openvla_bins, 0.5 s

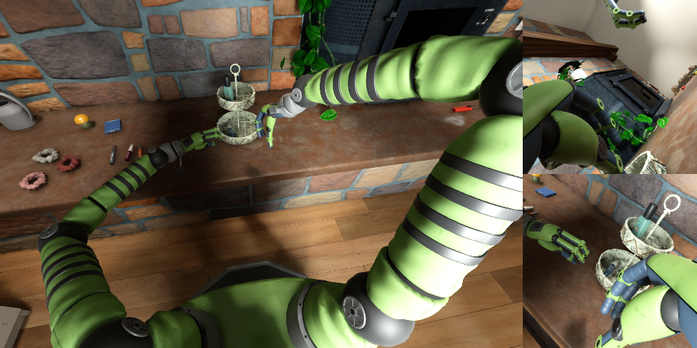R 17 -123 747, -13 67 73, -50 -68 53, 49, tips 15 9 146, 23 73 144, 7 73 144. L -199 -146 950, 59 -15 80, -61 57 55, 33, tips 15 -17 147, 23 -65 144, 6 -65 143. Camera 762, 0 -61 -79

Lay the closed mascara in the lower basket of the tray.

130 128 128 128 128 128 105 128 128 128 128 128 128 128 128 128 128 128 128 128 128 128 71 128 128 128 128 128 128 128 128 128
